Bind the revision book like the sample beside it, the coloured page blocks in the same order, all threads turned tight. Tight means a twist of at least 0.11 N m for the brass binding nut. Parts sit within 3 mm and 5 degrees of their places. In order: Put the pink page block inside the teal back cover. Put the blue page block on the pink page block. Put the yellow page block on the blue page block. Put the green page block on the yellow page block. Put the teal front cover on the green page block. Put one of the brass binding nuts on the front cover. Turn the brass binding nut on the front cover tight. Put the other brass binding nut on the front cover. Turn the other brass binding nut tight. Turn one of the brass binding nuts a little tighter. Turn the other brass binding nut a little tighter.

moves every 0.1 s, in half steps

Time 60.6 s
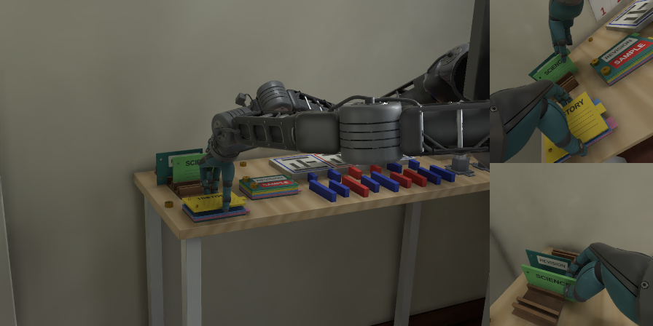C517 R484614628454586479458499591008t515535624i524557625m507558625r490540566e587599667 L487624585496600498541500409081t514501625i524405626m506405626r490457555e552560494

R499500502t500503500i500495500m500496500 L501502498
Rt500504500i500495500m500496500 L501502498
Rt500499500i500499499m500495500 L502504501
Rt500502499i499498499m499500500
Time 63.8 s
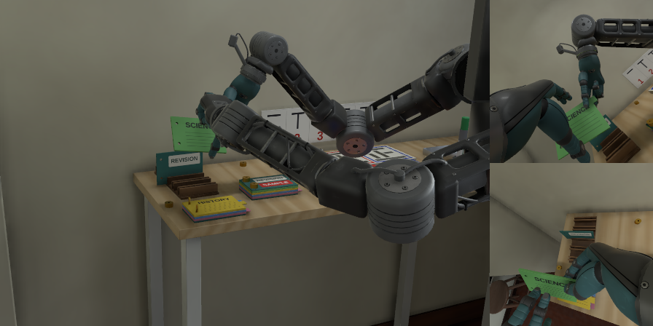C517 R486586601464556425467567566001t515538624i524552626m506554625r490542556e575601648 L483582582466568566512572432096t515511623i524395624m506394626r490460566e560581470

hold
L500500500
R500500500500500500500
L499502504
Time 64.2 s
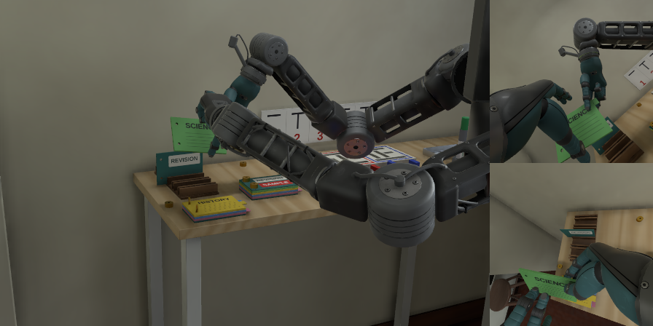C517 R486586600464555425466568565001t515538624i524552626m506554625r490542556e575602648 L482581582466566567512573433096t515511623i524395624m506394626r490460566e561582470

Rt502511497i497492497r500501499 L491510520502494501500
L486520537504486501500e493496521
L486524537501488503500
L488520525499494502500
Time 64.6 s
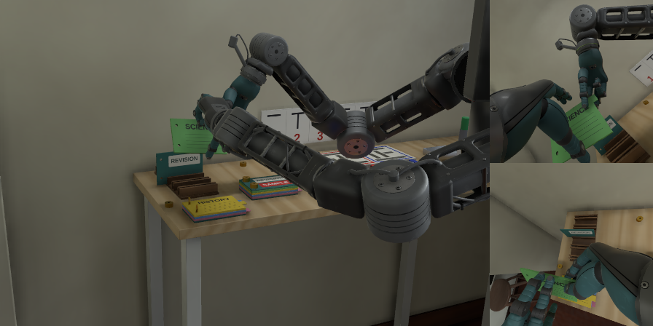C517 R486586600464555425466568565001t515537624i523553626m506554625r490543556e575602648 L480585588461565565515574435096t515512623i524395624m506394626r490460566e560581474

L491514514
L496508507
L499504504
hold
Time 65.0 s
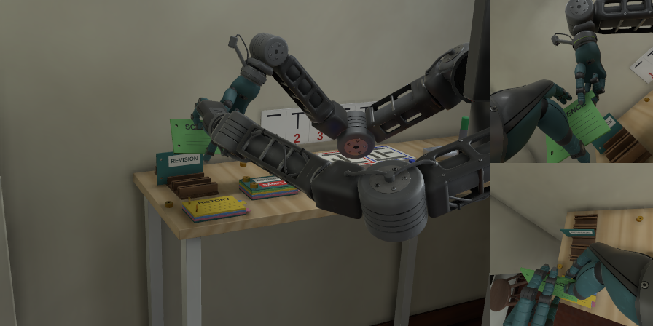C517 R486586600464555425466568565001t515537624i523553626m506554625r490543556e575602648 L479587590461565565516574435096t515512623i524395624m506394626r490460566e559583477

hold
L500502500505500497500t500494501i500507501m500506500
L498506499509502497500t500489501m500512500
Lt500493501i500506501
